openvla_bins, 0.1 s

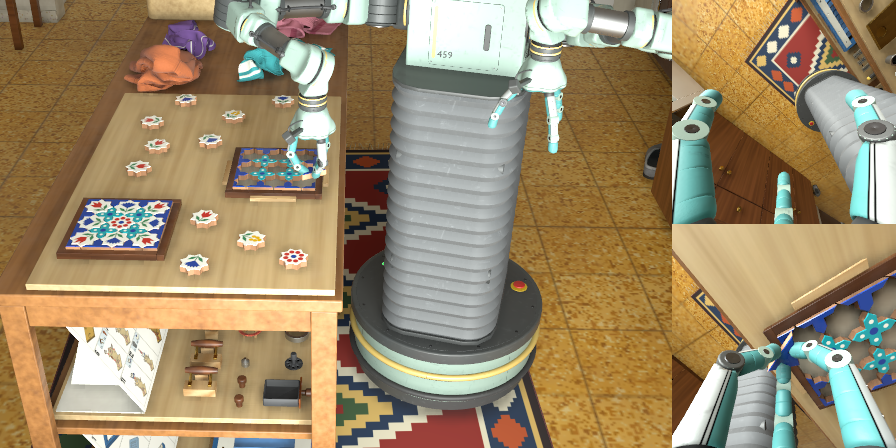R -50 -117 1931, -1 84 54, -47 -48 74, 14, tips 0 -12 146, 14 8 146, -14 8 146. L 394 -192 1775, -1 84 54, -96 -15 22, 142, tips 0 82 147, 71 -41 147, -71 -41 147. Base. Camera 1018, 1 -84 -54

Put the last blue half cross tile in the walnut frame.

128 125 134 128 96 108 1 128 128 128 128 128 128 128 128 128 128 128 128 128 128 128 255 128 128 128 128 128 128 128 128 128 128 128 128
